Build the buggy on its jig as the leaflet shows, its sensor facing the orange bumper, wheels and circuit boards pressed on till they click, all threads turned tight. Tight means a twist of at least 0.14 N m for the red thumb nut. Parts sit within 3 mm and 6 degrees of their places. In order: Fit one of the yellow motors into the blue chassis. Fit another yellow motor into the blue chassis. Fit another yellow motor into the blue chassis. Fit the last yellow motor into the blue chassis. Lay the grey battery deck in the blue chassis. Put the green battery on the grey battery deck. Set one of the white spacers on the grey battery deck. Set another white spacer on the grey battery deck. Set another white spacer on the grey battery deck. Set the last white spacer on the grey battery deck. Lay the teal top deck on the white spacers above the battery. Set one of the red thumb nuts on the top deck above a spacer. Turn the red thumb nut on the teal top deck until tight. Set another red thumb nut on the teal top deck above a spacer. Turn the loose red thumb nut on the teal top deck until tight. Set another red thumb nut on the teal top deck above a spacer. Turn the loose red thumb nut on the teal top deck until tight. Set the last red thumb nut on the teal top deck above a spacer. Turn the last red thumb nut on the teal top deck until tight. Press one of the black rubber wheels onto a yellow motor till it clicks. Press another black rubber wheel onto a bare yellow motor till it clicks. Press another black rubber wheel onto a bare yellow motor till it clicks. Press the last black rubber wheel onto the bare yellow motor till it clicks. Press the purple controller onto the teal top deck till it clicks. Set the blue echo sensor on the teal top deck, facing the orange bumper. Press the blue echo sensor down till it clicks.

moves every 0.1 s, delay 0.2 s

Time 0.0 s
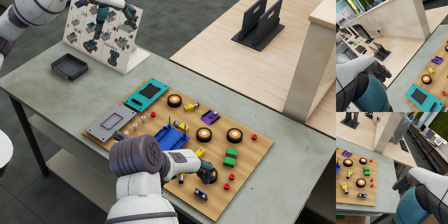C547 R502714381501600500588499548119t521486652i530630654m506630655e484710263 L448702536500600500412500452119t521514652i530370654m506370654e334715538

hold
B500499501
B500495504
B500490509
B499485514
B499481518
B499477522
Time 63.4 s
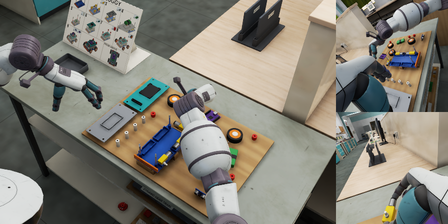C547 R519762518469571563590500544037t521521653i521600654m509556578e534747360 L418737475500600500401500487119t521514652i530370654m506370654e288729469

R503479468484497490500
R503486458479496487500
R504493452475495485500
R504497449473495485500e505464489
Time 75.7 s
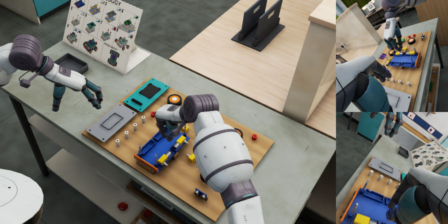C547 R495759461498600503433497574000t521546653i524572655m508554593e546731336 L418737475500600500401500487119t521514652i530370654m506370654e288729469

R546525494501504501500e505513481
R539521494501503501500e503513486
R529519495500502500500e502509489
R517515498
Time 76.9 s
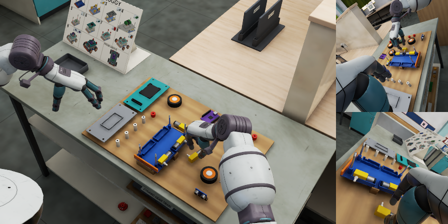C547 R520775457496600503438495578013t521534653i523581655m508554593e548740326 L418737475500600500401500487119t521514652i530370654m506370654e288729469

R499514500
R500511500
R500506500
hold
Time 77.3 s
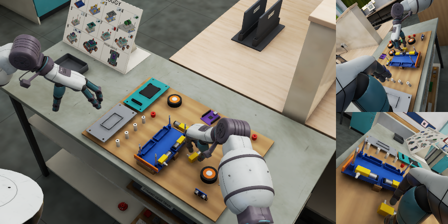C547 R519780457496600503438495578013t521534653i523581655m508554593e548742326 L418737475500600500401500487119t521514652i530370654m506370654e288729469

hold
Rt500503500i500498500
Rt500506500i500495500
hold
Rt500505500i500495500
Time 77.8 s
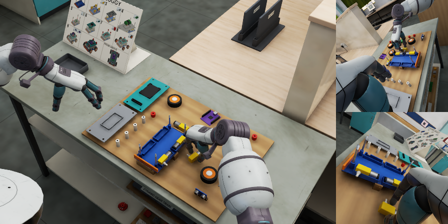C547 R519781457496600503438495578011t521536653i523580655m508554593e548742326 L418737475500600500401500487119t521514652i530370654m506370654e288729469

Rt500504500i501495500
Rt500502499i500497499
Rt501508497i501492497m501500497
Rt501513496i502488496m501499496
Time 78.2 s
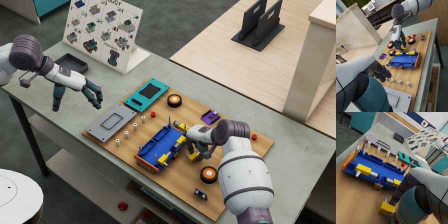C547 R519781457496600503438495578005t521540654i524576655m508554593e548742326 L418737475500600500401500487119t521514652i530370654m506370654e288729469

Rt501514496i502487496
Rm500500496
Rm500500496
Rt502513496m500500496
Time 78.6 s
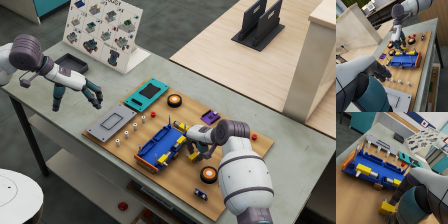C547 R519781457496600503438495578003t521541653i524575655m509554589e548742326 L418737475500600500401500487119t521514652i530370654m506370654e288729469

Rm500500496
hold
Rm500500496
R500499500
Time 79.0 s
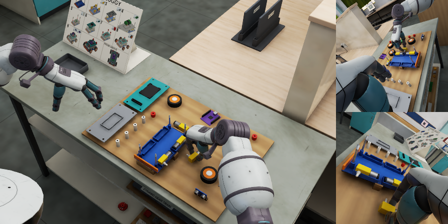C547 R519781457496600503438495578003t521541653i524575655m509554584e548742326 L418737475500600500401500487119t521514652i530370654m506370654e288729469

R500495500m500501497
R500489500
R500480500e501489501
R497473501500499500500e500486504
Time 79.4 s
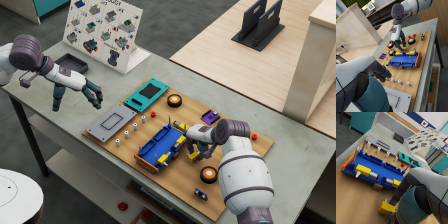C547 R519780457496600503438495578003t521541653i524575655m509555580e548742326 L418737475500600500401500487119t521514652i530370654m506370654e288729469

R489472502e499487506
R476476503500497500500e498488510
R461484505500496499500e497491514
R448490507499495499500e496493517
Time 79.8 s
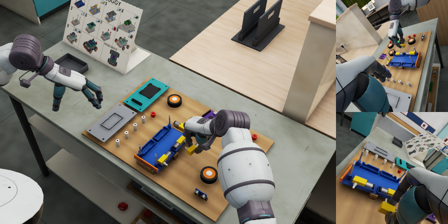C547 R516769458496600503437495578003t521541653i524575655m509555580e548737327 L418737475500600500401500487119t521514652i530370654m506370654e288728469

R440493508499494499500e494493523
R438494508499494499500e492494526
R442495507499494499500e491494526
R451498505499495500500e492496522
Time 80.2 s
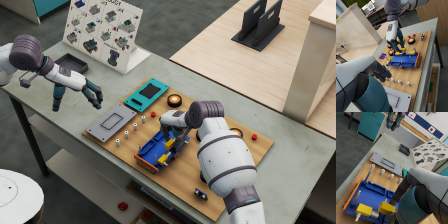C547 R494765460498600502431497572003t521541653i524575655m509555580e547734335 L418737475500600500401500487119t521514652i530370654m506370654e288729469

R466506503500497500500
R480513502500498500500
R492517501
R498515500
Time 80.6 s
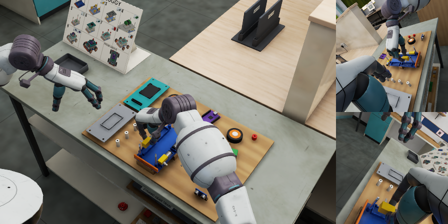C547 R476767462499600501427499568003t521541653i524575655m509555580e543733345 L418737475500600500401500487119t521514652i530370654m506370654e288729469

R500509500
R500503500
hold
hold
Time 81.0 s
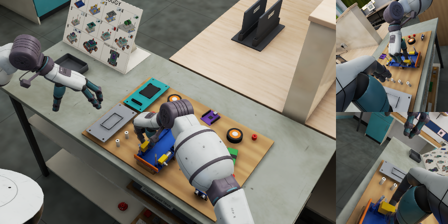C547 R475771462499600501427498568003t521541653i524575655m509555580e543735345 L418737475500600500401500487119t521514652i530370654m506370654e288729469

hold
R500500500501502500500
R500501500
R500502500501501500500
R500504501
R500505501
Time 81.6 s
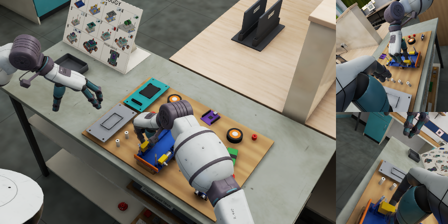C547 R475771462499600502428498569003t521541653i524575655m509555580e543736344 L418737475500600500401500487119t521514652i530370654m506370654e288729469

R500506500
R500505500
R500505500e501499498
R500505500
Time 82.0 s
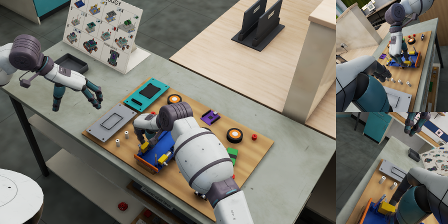C547 R475773463498600502428497569003t521541653i524575655m509555580e543737344 L418737475500600500401500487119t521514652i530370654m506370654e288729469

R501504500
hold
R500500500
hold
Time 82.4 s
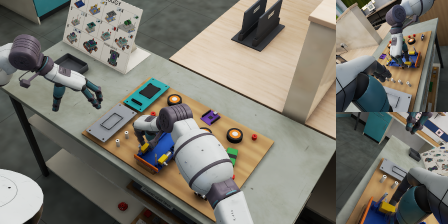C547 R475775463499600503428497569003t521541653i524575655m509555580e543737344 L418737475500600501401500487119t521514652i530370654m506370654e288729469

hold
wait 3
Rt501506498i501493498
Rt499500500i500499500
Rt500499500i500501500
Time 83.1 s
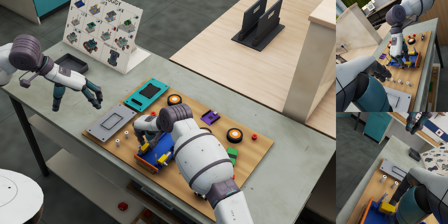C547 R475774463499600502428497569003t521541653i524575655m509555580e543737344 L418737475500600500401500487119t521514652i530370654m506370654e288729469

hold
Rt501500500i500501500
Rt501499500i500501500
Rt500496500i499504500
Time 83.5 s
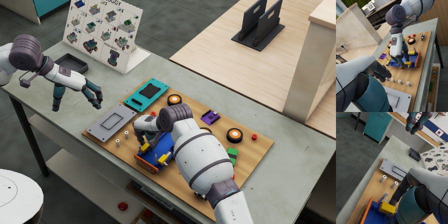C547 R475774463499600502428497569006t521539653i524577655m509555580e543737344 L418737475500600500401500487119t521514652i530370654m506370654e288729469

Rt500496500i499504500
hold
Rm500500502
Rt500499500m500499508
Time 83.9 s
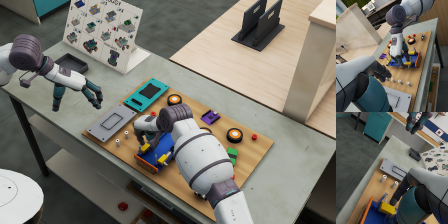C547 R475775463499600502428497569012t521536653i523581655m509555580e543737344 L418737475500600500401500487119t521514652i530370654m506370654e288729469

Rm500498509
Rm500500505
Rm500500503
Rm500500503
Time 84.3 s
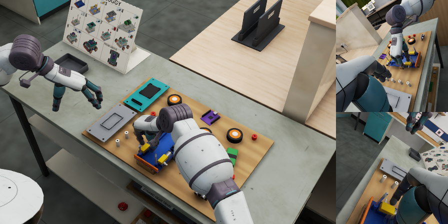C547 R475775463499600502428497569012t521535653i523582655m509553587e543737344 L418737475500600500401500487119t521514652i530370654m506370654e288729469

R500498500m499499504
R500494500m499500503
R500487500t500496501i499504500m500501502
R500479500t500492501i499507500m500501502
R500472500t501490500i499510500
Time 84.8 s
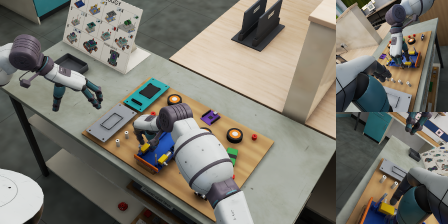C547 R475774463499600502428497569012t521535653i523582655m508553591e543736344 L418737475500600500401500487119t521514652i530370654m506370654e288729469

R501467501t501489500i499511500e499482503
R506467506501500499500t500489500i499511500
R514471514502499498500t500488500i500511500
R525479524503498496500t500490500i500509500
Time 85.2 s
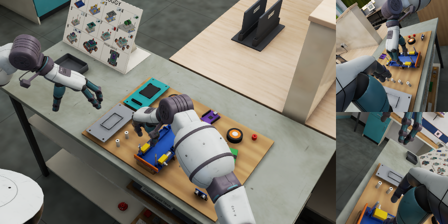C547 R475763463499600503428497569028t522525653i522592655m508554593e543731345 L418737475500600500401500487119t521514652i530370654m506370654e288729469

R535488534504498495500e491493519
R542496541505497494500e490495520
R544501543506497493500e488498524
R541507540506497493500e489502521
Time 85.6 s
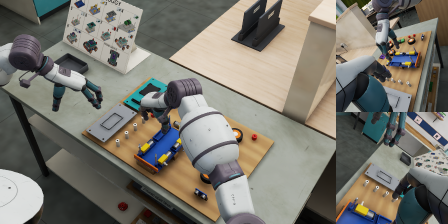C547 R487753475504600508426498567046t521512654i522604655m508554593e539726353 L418737475500600501401500487119t521514652i530370654m506370654e288729469

R535513533505498494500e490505519
R525523523504498495500e494510512
R514530513e498514504
R506533506
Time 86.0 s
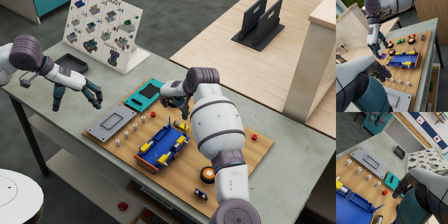C547 R502755489510599514423499564047t521512654i522604655m508554593e536728360 L418737475500600501401500487119t521514652i530370654m506370654e288729469

R502530502
R501525500
R500517499
R500509499
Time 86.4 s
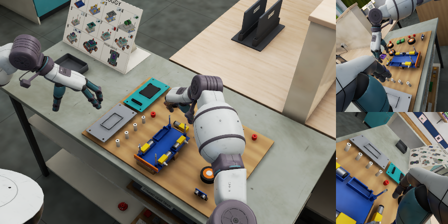C547 R506769493512598516423500563047t521512654i522604655m508554593e535735361 L418737475500600501401500487119t521514652i530370654m506370654e288729469

R499504500
hold
hold
hold
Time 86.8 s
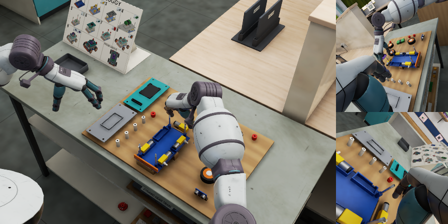C547 R506773493513598516423500563047t521512654i522604655m508554593e535737360 L418737475500600500401500487119t521514652i530370654m506370654e288729469

R501506501
R500512502
R500518501e500506499
R500518500e501505498
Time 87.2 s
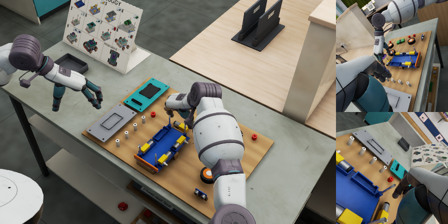C547 R506775493513598516423500563047t521512654i522604655m508554593e535738361 L418737475500600500401500487119t521514652i530370654m506370654e288729469

R500516499
R500512500
hold
hold
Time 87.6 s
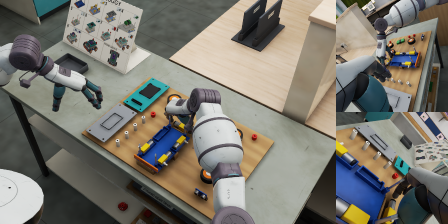C547 R506781493513598516423500563047t521512654i522604655m508554593e535740360 L418737475500600500401500487119t521514652i530370654m506370654e288729469

R500501500
Rt500506500i500498500
Rt500508500i500496500
Rt500507500
Ri500496500
